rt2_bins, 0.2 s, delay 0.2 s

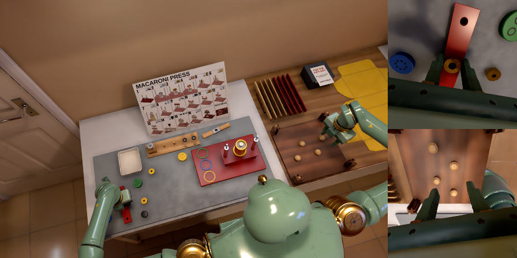R 385 -407 182, 0 0 -100, -97 -23 0, 50. L 387 495 35, 0 0 -100, 7 -100 0, 32. Base. Camera 75 193 1240, 43 -6 -90, -26 -96 -5

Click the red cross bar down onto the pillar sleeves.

0 128 128 128 128 128 128 138 132 99 151 128 127 107 209 128 128 128
